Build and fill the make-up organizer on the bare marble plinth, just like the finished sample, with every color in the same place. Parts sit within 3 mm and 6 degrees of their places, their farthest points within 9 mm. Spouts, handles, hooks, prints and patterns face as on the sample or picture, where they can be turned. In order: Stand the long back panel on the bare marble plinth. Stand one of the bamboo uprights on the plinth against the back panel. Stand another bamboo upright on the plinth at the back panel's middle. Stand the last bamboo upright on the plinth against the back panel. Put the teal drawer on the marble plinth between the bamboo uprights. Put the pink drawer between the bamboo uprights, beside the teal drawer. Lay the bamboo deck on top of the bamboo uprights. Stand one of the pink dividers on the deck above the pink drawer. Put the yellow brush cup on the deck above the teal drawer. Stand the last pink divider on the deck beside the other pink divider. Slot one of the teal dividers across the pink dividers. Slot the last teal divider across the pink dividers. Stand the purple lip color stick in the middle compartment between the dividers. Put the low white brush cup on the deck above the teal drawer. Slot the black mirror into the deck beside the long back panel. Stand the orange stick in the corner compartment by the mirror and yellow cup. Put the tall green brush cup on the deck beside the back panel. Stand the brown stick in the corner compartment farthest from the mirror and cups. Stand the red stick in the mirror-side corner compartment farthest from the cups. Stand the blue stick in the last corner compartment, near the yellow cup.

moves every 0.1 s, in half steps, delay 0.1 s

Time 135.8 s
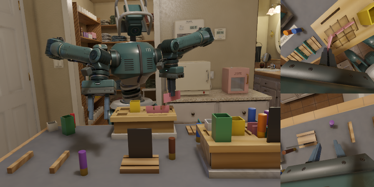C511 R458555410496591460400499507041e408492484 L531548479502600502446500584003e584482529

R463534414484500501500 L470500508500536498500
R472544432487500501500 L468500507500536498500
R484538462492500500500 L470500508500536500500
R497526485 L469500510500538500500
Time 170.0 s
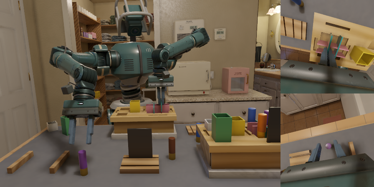C511 R450564393496587450400499507041e412500481 L520557479499600499400499507003e578482525

L500504500
L500506500
L500508502
L500510502
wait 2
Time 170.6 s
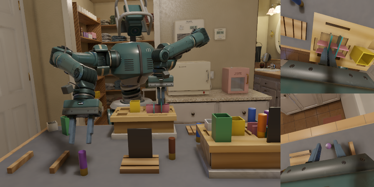C511 R450564393496587450400500507041e412500481 L520557479499600499400499507003e578482525

L500504502
L500498502
hold
hold
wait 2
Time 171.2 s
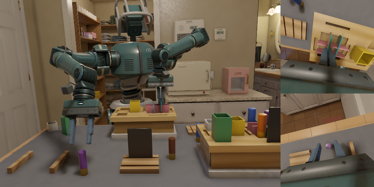C511 R450564393496587450400499507041e412500481 L520557479499600499400499507003e578482525

L500504500
L500506500
L500508500
L500510502
hold
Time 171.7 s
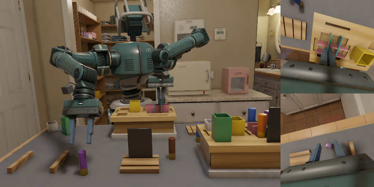C511 R450564393496587450400500507041e412500481 L520558479499600499400499507003e578482525

hold
hold
hold
hold
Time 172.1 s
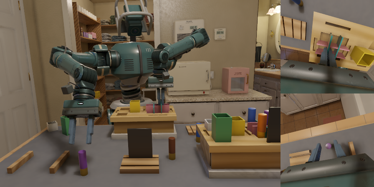C511 R450564393496587450400499507041e412500481 L520558479499600499400499507003e578483525

hold
L500506500
hold
L500510500
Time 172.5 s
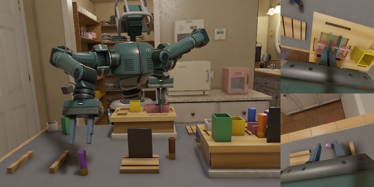C511 R450564393496587450400499507041e412500481 L520559479499600499400499507003e578483525

L500512500
hold
hold
hold
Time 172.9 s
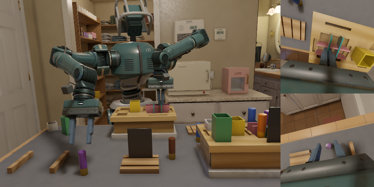C511 R450564393496587450400500507041e412500481 L520560479499600499400499507003e578483524

L502512500
L502520500
L500524500
L500524500
L502524500
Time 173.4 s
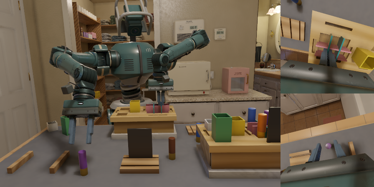C511 R450564393496587450400500507041e412500481 L520562479499600499400499507003e577485524

L502528500
hold
hold
L502516500
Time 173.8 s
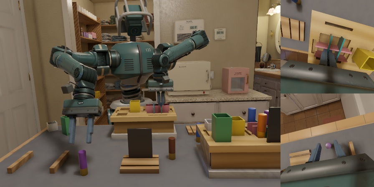C511 R450564393496587450400500507041e412499481 L520562479499600499400499507003e577485524

L502506500
L502502500
L502502500500500500513
hold
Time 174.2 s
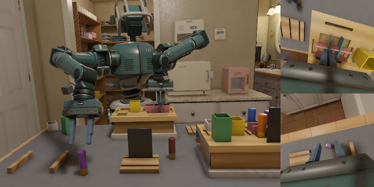C511 R450564393496587450400499507041e412500481 L520562479499600499400499507003e578485524

hold
hold
hold
hold
R500514500
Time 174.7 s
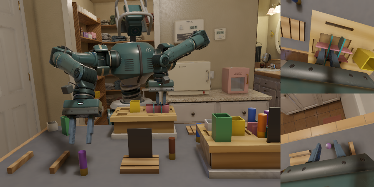C511 R450564393496587450400500507041e412500481 L520563479499600499400499507016e578485524

R502528498e509502498
R502540498e511508496
R502542498e509516496
R500542500
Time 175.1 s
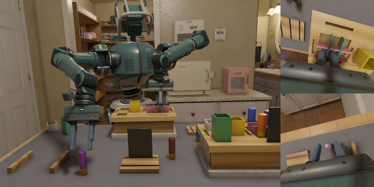C511 R451572393496587450400499507041e414502480 L521562479499600499400499507016e578485524

R500532500
R500522500
R500512500
hold
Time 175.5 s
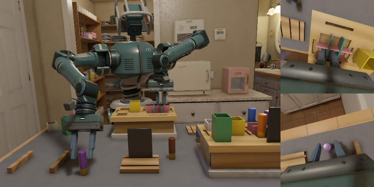C511 R451577393496587450400499507041e415504480 L520563479499600499400499507016e578485524

hold
R500500500500500500460
hold
hold
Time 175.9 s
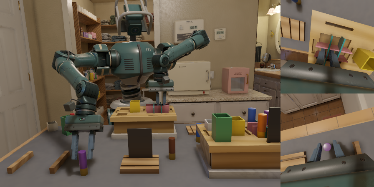C511 R451577393496587450400499507032e415504480 L520563479499600499400499507016e578485524

hold
hold
hold
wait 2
R500472502 L500472500
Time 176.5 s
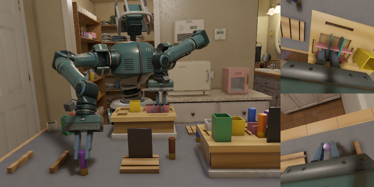C511 R451577393496587450400499507021e415504480 L520563479499600499400499507016e578485524

R503444505 L502444500
R518422522 L516422499500506500500
R533424544 L537420498500512500500
R550440564 L563430493500520500500
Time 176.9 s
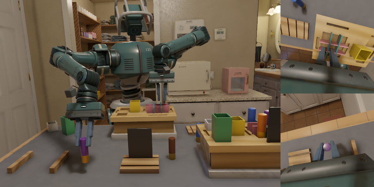C511 R453565396496587450400500507021e412499481 L523550479499600499400499510016e579480526

R559460578 L581448493500528500500
R565472586 L592460491500532500500
R567476586e505468505 L594464492500532500500
R567476586 L594464492500530500500
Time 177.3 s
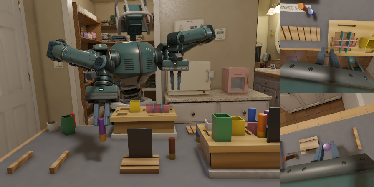C511 R467556415496586450400500507021e409490483 L542538477499600499405499532016e592477535

R565476586 L594466492500532498500e536496534
R565476586 L594466490500532498500
R565476586 L592472491500532498500
R567476586 L577490492500526500500
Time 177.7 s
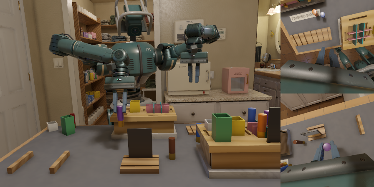C511 R481550433496586450400500508021e414485483 L562531475500600500415500553016e599478542

R567474586 L557508494500520500500
R565474586502500502500 L531510497
R565476586e562470497
R565476586e564468499
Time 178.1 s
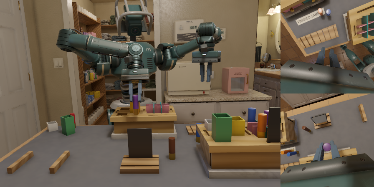C511 R495545451495587450400499508021e425480482 L570533475500600500420500560016e601480544

R565474586e567472502
R565474586e571474505
R566478584500498500500e574476510
R557494576
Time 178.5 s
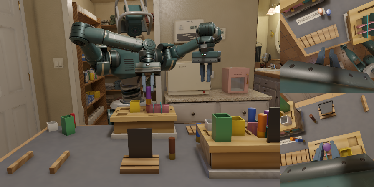C511 R509539469496586450400499507021e440474483 L570533475500600500420500560016e601480544

R546512561
R529520537
R511520515
R502512502
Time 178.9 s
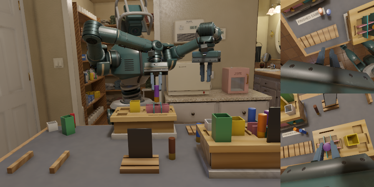C511 R516542478496586450400499507021e449474484 L570532475500600500420500560016e601480544

hold
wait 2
L500502500
hold
hold
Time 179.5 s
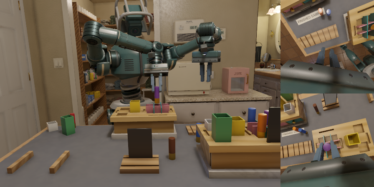C511 R516543478496586450400499507021e449475484 L570533475500600500420500560016e601480544

hold
R502502498
R503506497
R503522497
R502536498
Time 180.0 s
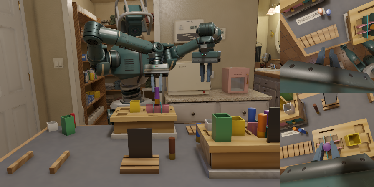C511 R516545477496586450400499507021e450476483 L570533475500600500420500560016e601480544

R502540500
R500538500
R500528500
R500520502
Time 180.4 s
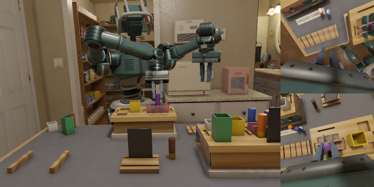C511 R517553477496586450400499507021e452480482 L570533475500600500420500560016e601480544

R500510500
hold
L500500500
hold
R500504500500500500510
hold
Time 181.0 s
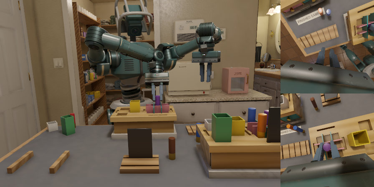C511 R517553477496586450400499507021e452481482 L570533475500600500420500560016e601480544

hold
R500498500
hold
hold
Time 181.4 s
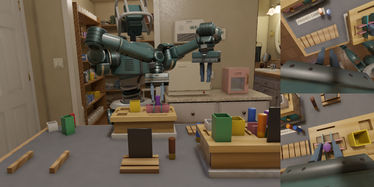C511 R516554477496586450400499507031e452481482 L570533475500600500420500560016e601480544

hold
R500472500
R500444500
R500434500
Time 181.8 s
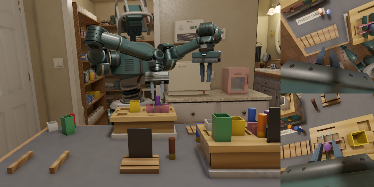C511 R517548477496586450400500507031e451478483 L570533475500600500420500560016e601480544

R498444500
R500466500
R500488500
hold
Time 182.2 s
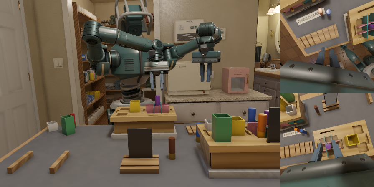C511 R516540477496586450400499507031e449475484 L570533475500600500420500560016e601480544

hold
B500500497
B500501490
B500502479
B500503468
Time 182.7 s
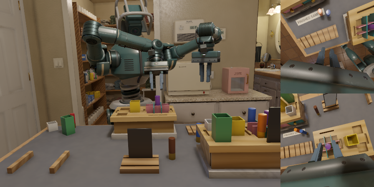C511 R515540477495586450400499508031e448475484 L569533474500600500421500561016e601480542

B500503457
B501504447
B501505438
B501506432
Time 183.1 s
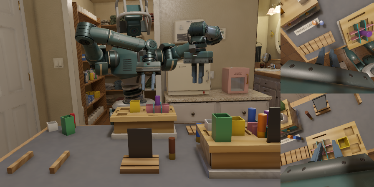C511 R501540474488586451402499522031e434475493 L554533464500600500430500572016e594480524

B500506427
B501506422
B501506419
B501507419
